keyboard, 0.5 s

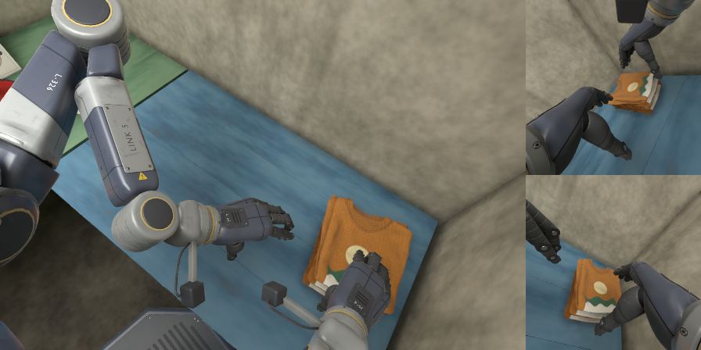R 204 543 125, 16 95 27, 64 -31 70, 96, tips 15 -13 123, 21 106 124, 4 106 125, -13 107 122, -28 104 102. L 52 543 188, 29 96 5, -90 29 -32, 96, tips 15 12 123, 21 -105 124, 4 -106 126, -13 -107 122, -27 -102 104. Base. Camera 1531, 9 84 53, 99 -11 0

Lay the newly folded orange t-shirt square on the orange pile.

R> a16 r8 w7 i1 l1 L> a22 r8 w10 i1 l1
